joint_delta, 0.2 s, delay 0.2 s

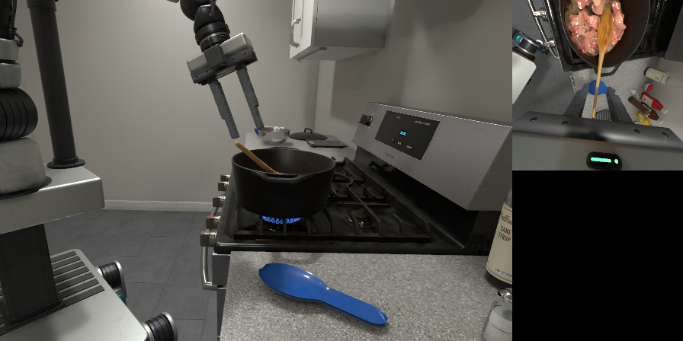R joints -36 8 16 107 -24 47 124, 397 353 260, 41 11 -91, 77 49 40, 44. Torso joints 251. Camera 833 -67 348, -67 69 -28, 71 70 3

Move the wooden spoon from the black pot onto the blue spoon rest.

R494564479514446429541490
